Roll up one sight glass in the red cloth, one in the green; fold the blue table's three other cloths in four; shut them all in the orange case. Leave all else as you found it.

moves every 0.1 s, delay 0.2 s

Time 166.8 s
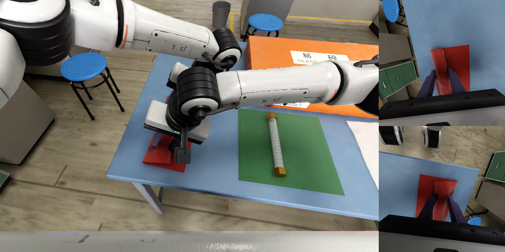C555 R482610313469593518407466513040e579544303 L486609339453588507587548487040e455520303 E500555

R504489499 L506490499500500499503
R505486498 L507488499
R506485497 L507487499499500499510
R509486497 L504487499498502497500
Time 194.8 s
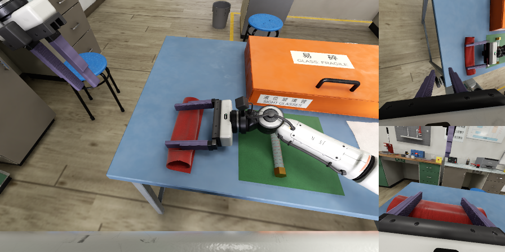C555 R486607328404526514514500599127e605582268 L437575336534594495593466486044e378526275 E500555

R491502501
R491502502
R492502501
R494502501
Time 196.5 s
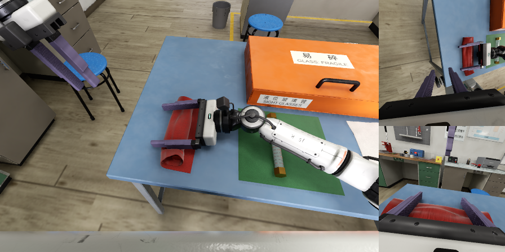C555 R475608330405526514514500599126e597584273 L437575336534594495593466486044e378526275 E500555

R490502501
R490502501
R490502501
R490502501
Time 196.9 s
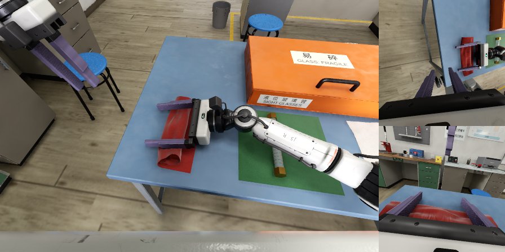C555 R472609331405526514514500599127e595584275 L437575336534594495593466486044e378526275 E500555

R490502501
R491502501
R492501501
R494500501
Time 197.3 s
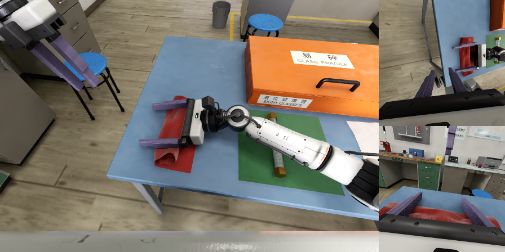C555 R467609331405527514514500599127e591584277 L437575336534594495593466486044e378526275 E500555

hold
hold
hold
hold
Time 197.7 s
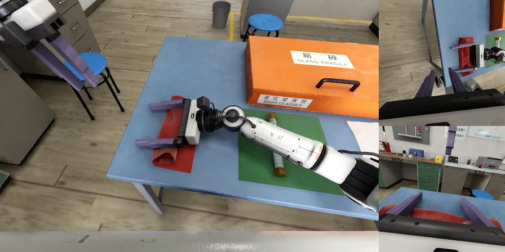C555 R465610331404526514514500599127e589585277 L437575336534594495593466486044e378526275 E500555

R501498500
R502495500
R504490500
R506487499
R508483499
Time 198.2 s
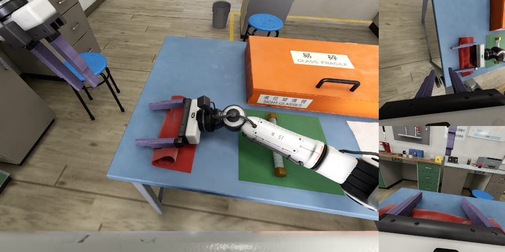C555 R466608331404526514514500599127e591584278 L437575336534594495593466486044e378526275 E500555

R509482499
R512484499
R515488498
R518492497
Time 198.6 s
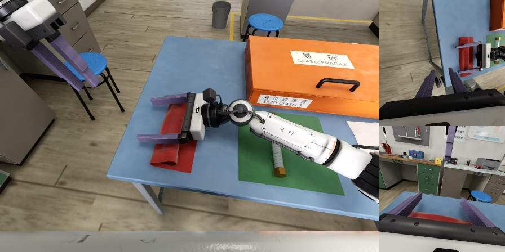C555 R469602331405526514514500599127e595580278 L437575336534594495593466486044e378526275 E500555

R519496497
R518499497
R516499498
R512500498
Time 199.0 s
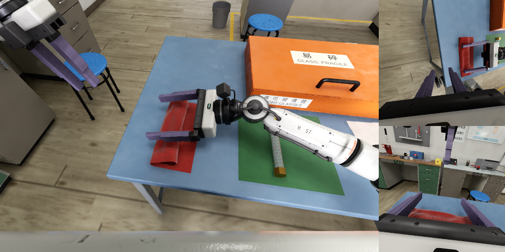C555 R476598330405526514514500599127e601578276 L437575336534594495593466486044e378526275 E500555

R507500499
hold
hold
hold
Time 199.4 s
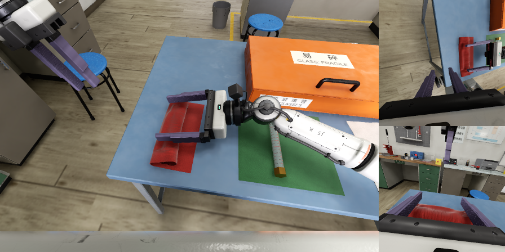C555 R482598329404526514514500599127e605578273 L437575336534594495593466486044e378526275 E500555

R500503500
R501506500
R501509499501500501500
R501511499
R501510500
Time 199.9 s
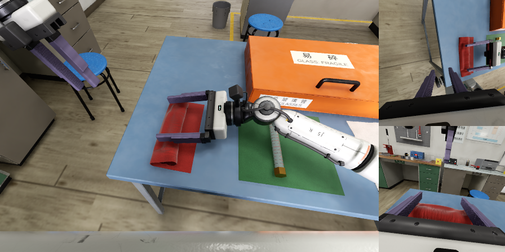C555 R482599329404526514514500599127e604579271 L437575336534594495593466486044e378526275 E500555

R501507500
hold
hold
hold
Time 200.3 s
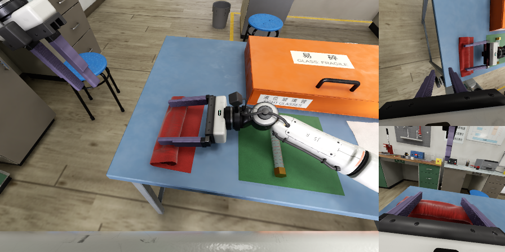C555 R482603329404525514514500599127e603581270 L437575336534594495593466486044e378526275 E500555

R500501501
R500502501
R499502500
R497502500
R494503500
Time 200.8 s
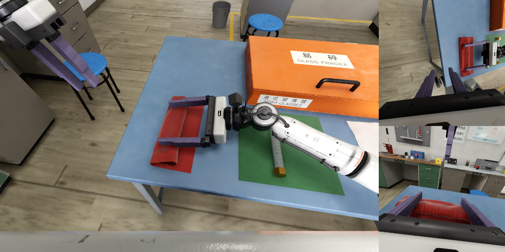C555 R482604329404525514514500599127e603581270 L437575336534594495593466486044e378526275 E500555

R492503501
R491503501
R492503502
R491503502
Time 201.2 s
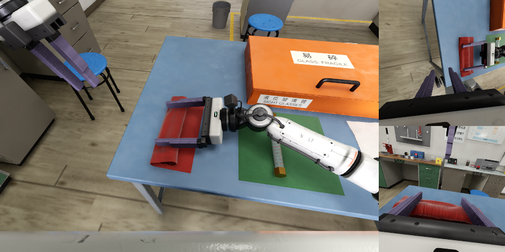C555 R479605329404525514514500599127e601582271 L437575336534594495593466486044e378526275 E500555

R491503502
R491504501500501500500
R491503501
R491502501
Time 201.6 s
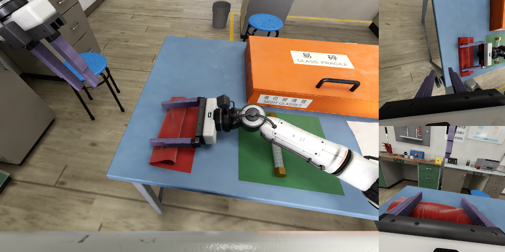C555 R475606330404525514515500599127e597584273 L437575336534594495593466486044e378526275 E500555

R491503502
R491503501
R491502501
R491502501
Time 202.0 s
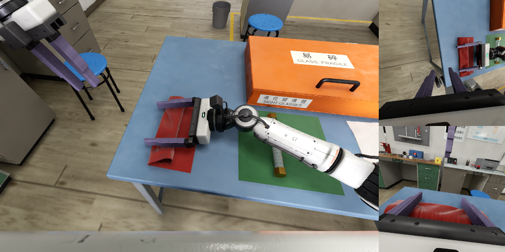C555 R472607331404525514515500599127e595584274 L437575336534594495593466486044e378526275 E500555

R491502501
R491503501
R491503501
R492502501
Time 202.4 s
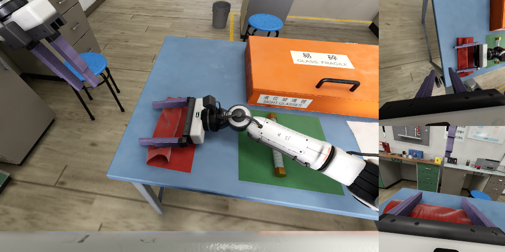C555 R468607331404525515515499599127e592584276 L437575336534594495593466486044e378526275 E500555

R494502501
hold
R499500500
hold
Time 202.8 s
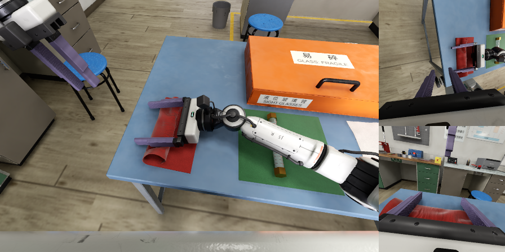C555 R465608332404525515515500599127e589585277 L437575336534594495593466486044e378526275 E500555

hold
R501498500
R502496499
R505491499
R507487499
R511485499500499499500
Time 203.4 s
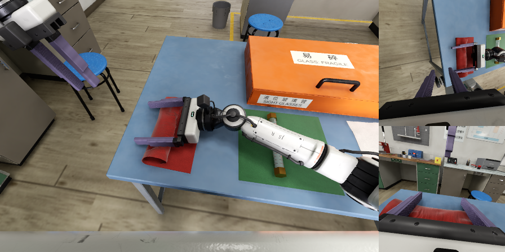C555 R465607331404525515515500599127e590584277 L437575336534594495593466486044e378526275 E500555

R515485497499499498500
R523489495499500497500
R530493493499500495500
R537498490499499493500
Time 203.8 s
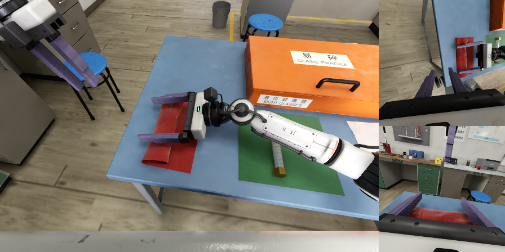C555 R470601331405527514514500599127e596580278 L437575336534594495593466486044e378526275 E500555

R542503489499499491500
R541508490499500491500
R536510491499500491500
R528512493498499492500
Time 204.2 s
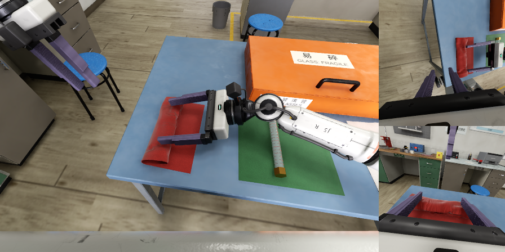C555 R485600327408537513514500599127e609571274 L437575336534594495593466486044e378526275 E500555

R520513495499499493500
R512511497499500495500
R507507499
R503503499500500499500
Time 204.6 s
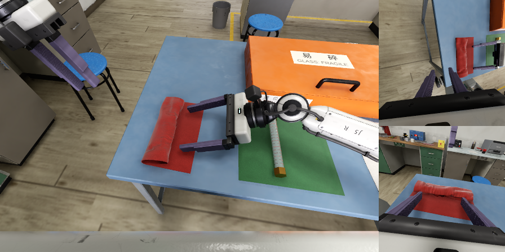C555 R499606323413548513514500599127e617565269 L437575336534594495593466486044e378526275 E500555

hold
R499500500
hold
hold
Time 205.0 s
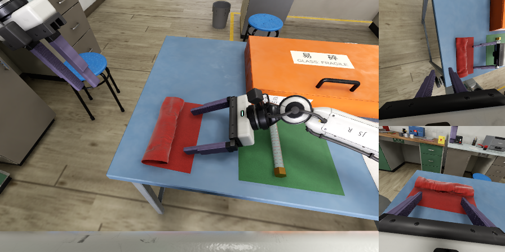C555 R500607323414550513515500599127e617565269 L437575336534594495593466486044e378526275 E500555

hold
R500500500 L503501500500500500503
L505502499500500501504
L509504498
L513505498500500501504
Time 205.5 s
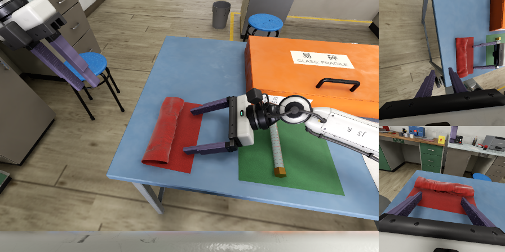C555 R500607323414550513514500599127e617565269 L437576336534594495593466486044e378526275 E500555

L517506498500500501500
R500501500 L519507497500500502500
L519508497500500502500
L520508497501500502504
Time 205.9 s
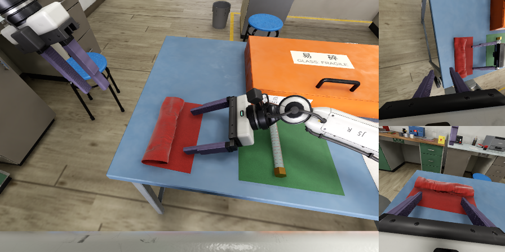C555 R500607323414550513514500599127e617565269 L443578335532594495593467486051e380526277 E500555

L520507497501499502500
L520507496500500502500
L520508497500500502500
R500501500 L520508497500500502505
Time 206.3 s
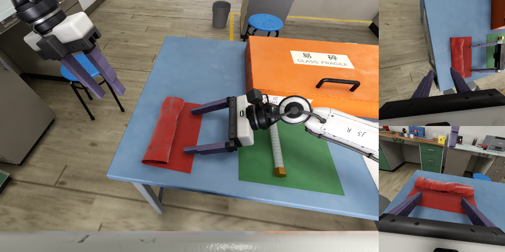C555 R500607323414550513514500599127e617565269 L452581334529596496595471486055e384527282 E500555

L520507497
L520507497501500501500
L520507497501500502500
L520507497500500502504
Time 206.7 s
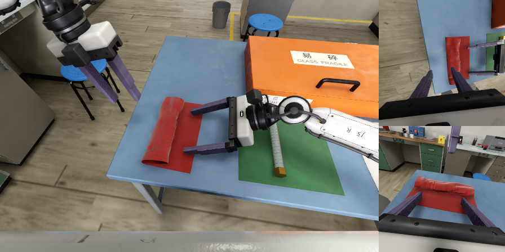C555 R500607323414550513514500599127e617566269 L460584332526596496595473486060e387527285 E500555

L520507497500500502500
L519508497501500502500
R501501500 L519508497501500502500e514497510
L518509497500500502500
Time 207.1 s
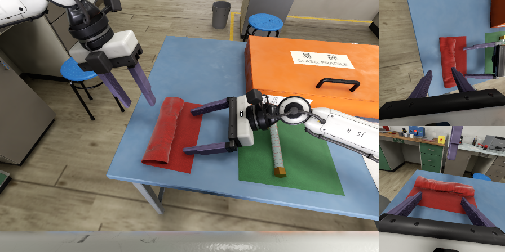C555 R500607323414550513514500599127e617566269 L469587331523597496596476486064e392527289 E500555

L516511498500500502500
R500501500 L514514498500500502500
R500502500 L512517498501500503500
R500502500 L509519499501500503500
